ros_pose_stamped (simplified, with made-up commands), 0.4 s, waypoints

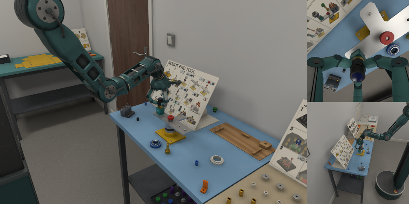R 574 109 991, 0 0 -100, -93 -36 0, 28, tips 0 -23 136, 19 11 136, -19 11 135. Base. Camera -56 -765 1529, 50 75 -44, 83 -56 -2
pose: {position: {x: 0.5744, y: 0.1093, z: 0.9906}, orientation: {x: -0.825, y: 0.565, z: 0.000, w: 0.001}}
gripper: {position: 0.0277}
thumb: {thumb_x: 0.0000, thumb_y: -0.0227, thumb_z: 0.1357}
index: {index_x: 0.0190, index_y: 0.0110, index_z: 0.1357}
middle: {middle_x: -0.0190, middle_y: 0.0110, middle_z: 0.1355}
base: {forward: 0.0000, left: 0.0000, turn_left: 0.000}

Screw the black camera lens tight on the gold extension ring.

pose: {position: {x: 0.5745, y: 0.1093, z: 0.9903}, orientation: {x: -0.826, y: 0.563, z: -0.001, w: 0.001}}
gripper: {position: 0.0316}
thumb: {thumb_x: 0.0000, thumb_y: -0.0242, thumb_z: 0.1357}
index: {index_x: 0.0201, index_y: 0.0115, index_z: 0.1358}
middle: {middle_x: -0.0201, middle_y: 0.0115, middle_z: 0.1356}
